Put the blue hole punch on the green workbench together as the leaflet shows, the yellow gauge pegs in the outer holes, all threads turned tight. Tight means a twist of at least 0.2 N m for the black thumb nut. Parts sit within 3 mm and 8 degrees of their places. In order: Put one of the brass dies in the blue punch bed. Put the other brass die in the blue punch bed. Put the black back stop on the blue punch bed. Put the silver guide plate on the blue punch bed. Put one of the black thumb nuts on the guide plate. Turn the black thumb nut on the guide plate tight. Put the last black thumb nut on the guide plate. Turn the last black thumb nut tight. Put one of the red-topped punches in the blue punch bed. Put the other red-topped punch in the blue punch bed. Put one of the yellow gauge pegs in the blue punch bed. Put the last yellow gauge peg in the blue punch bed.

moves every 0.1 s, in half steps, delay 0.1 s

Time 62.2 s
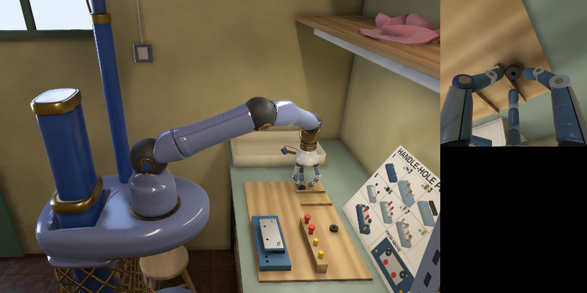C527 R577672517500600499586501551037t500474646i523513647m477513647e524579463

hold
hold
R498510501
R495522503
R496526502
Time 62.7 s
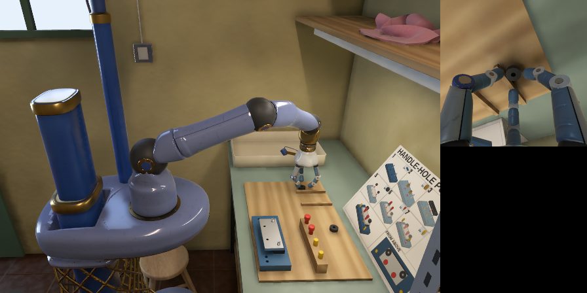C527 R577674517500600499586500551037t500474646i523513647m477513647e524580463

R497524499
R499516498
R500516500t500503501i495497500m504498501
R500516500501500502500m503498501
Rt500503501i495497500
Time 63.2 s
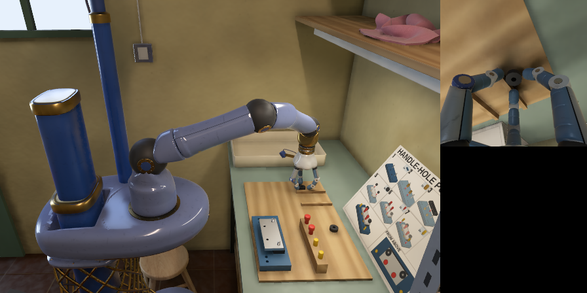C527 R577676517501600499586500551034t500474646i521512647m477514647e525581464

Rt500505500i494497500m505497500
Rt500505500i495497500m505496500
Rt500506500i494497500
Rt500507499i494497499
Rt500507499i496498499m506495499
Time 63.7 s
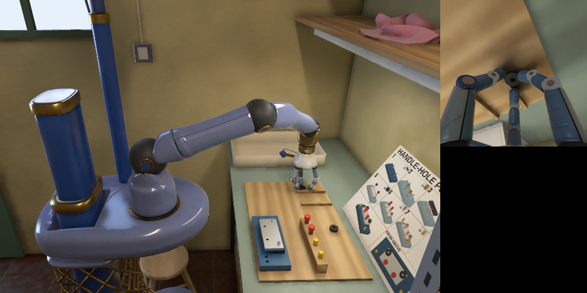C527 R577675517500600499586501550028t500476648i514508648m478514648e525581464

Rt500508499i499499499
hold
Rt500508499m506495499
R505518502502500499500t500508499m505496500
Rm500499500
Rt500508499
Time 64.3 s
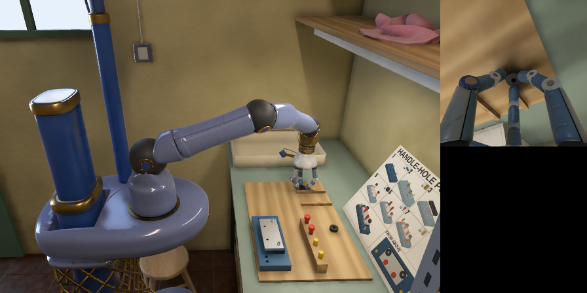C527 R576675517499600498586502551023t500478648i514508648m483510647e525582464

Rt500509498i498499499
Rt500509498
Rt500510498
R506520504t500509498
Rt500510498
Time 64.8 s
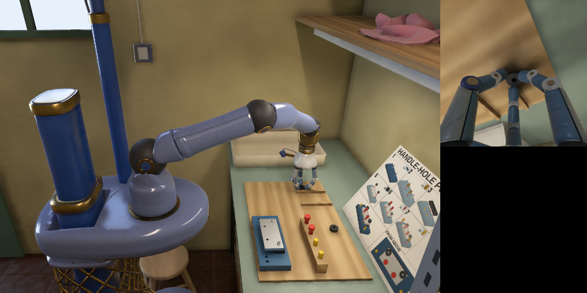C527 R576675516498600498586502550023t500479649i514509648m482510647e525582464

R506520504
hold
Rt500510498
hold
Rt500511498
hold
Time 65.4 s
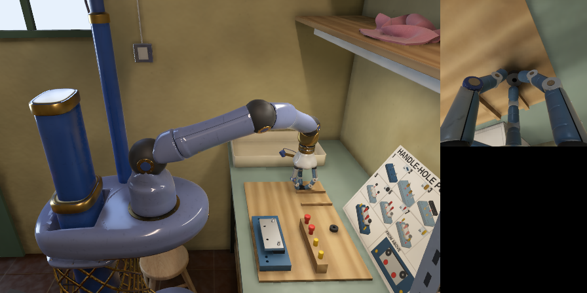C527 R576675516498600498586503550022t500480649i514509648m482510647e525582464

Rt500512497
Rt500513497
hold
Rt500513497
Rt500514497
Rt500511496i498499499m502499499
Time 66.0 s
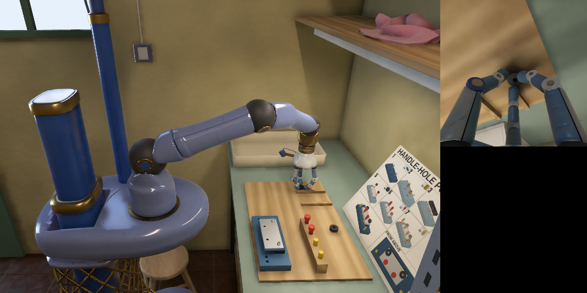C527 R575675516498600497586503550020t500482650i513508647m482510647e525582464

Rt500518491i489493494m512493494
Rt500525486i479488487m521488488
Rt500530482i473484480m526486482
Rt500523486i474487482m526488483
hold
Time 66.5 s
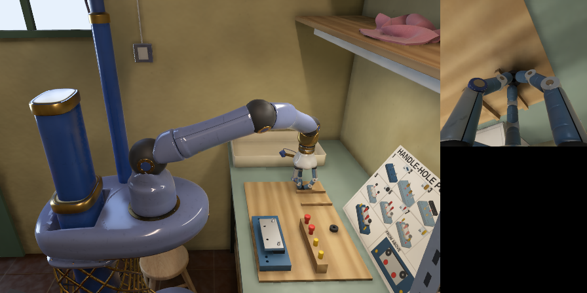C527 R576675517499600498586502550012t500489647i513505646m484507646e525581464

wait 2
Rt500520488i477489484m523489486
Rt500505495i490497493m511496494
Rt500488499i506506500m497505500
Rt500483500i512510501m491508501
Rt500481502i514512503m490510503
Rt500482503i512509502m491508503
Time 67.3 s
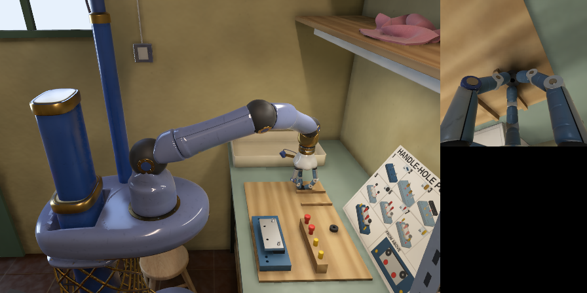C527 R577676517500600499586501550021t500483644i517508645m482509645e525582464

Ri504503501m491506503
Rt500489502i500499500m492504502
Rt500489502m492503501
Rt500489503i499499500
Rt500489503m492501501
Rt500497501i495498498m501497499
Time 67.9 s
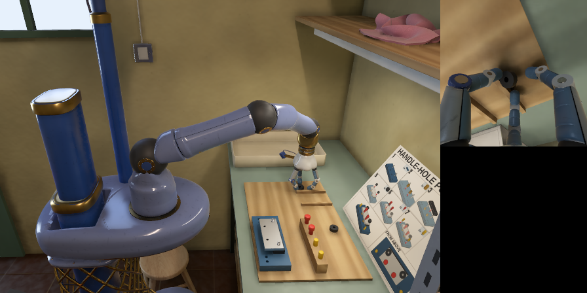C527 R577677518500600499586500551042t500472645i526514647m476517646e525582464

Rt500504499i489494496m509492497
R500496491t500511497i482490492m517488493
R501482493t500518493i477487487m524485487
R503470496t500517493i483490490m518489490
R500470500t500491504i516508507m485508507
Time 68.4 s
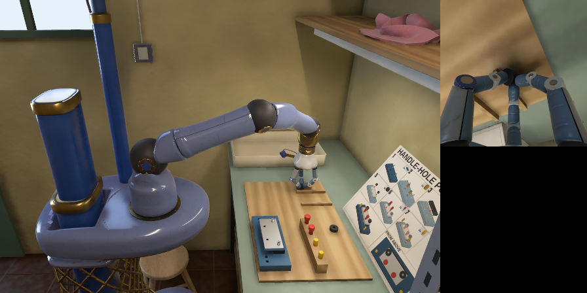C527 R577676517500600499586501550011t500482642i509506640m491506640e525581463

R500478500t500488506i521510509m480510509
Rt500487506i522511508m479511508
Rt500497501i506503502m493504502
Ri498499499m500500499
Rt500503499i496498499m503498499
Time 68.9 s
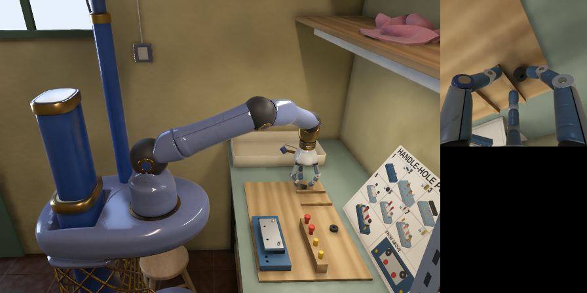C527 R577671517500600499586501551043t500471647i526515647m474515647e524579463

hold
hold
R504510509
R509522518500498500500
R508532516
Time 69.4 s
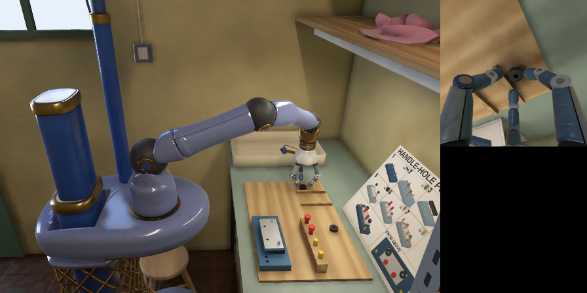C527 R577673518500600499586501551037t500474647i523513647m477513646e524580464

R503530505t500503500i498499500m502499500
R499518494t500503499i497498499m503498499
R499506489t500510496i488493495m512493495
R501500493t500501500i499500500m501500500
Rt500506498i492496497m508496497
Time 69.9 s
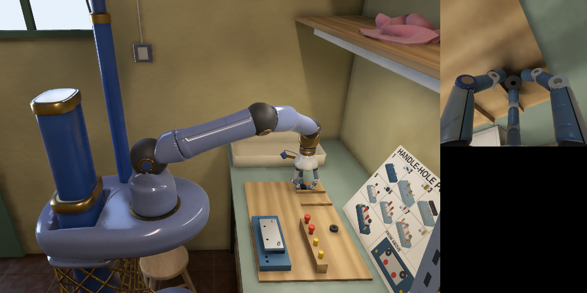C527 R578678519500600499586501551028t500478645i519511645m481511645e526584465

Rt500512495i486492493m514492493
Rt500516492i480488488m520489488
Rt500516492i479488487m520489488
Rm520489488
Ri479488487
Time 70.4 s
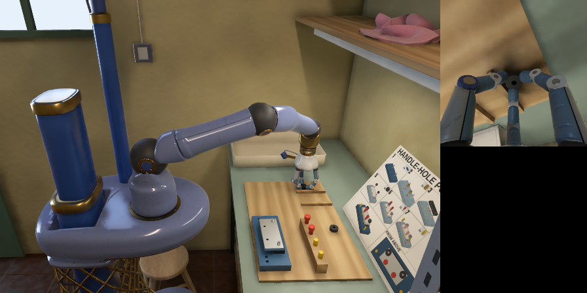C527 R578678518500600499586501551021t500482644i516510644m484508644e526584465

Rm520490488
Rt500516492
hold
R499496498
R499476498
R500456500
R500448500
